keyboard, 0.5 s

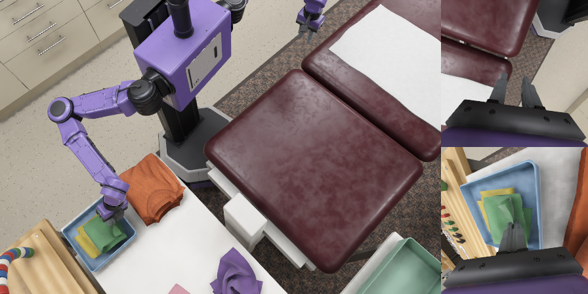R -444 1189 227, -34 88 -32, 65 47 60, 3. L 312 1082 958, 0 100 0, -80 0 60, 32. Base. Camera 2024, -3 92 40, 100 4 0

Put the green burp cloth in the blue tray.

R> d3 f1 w3 k2 j3 z17
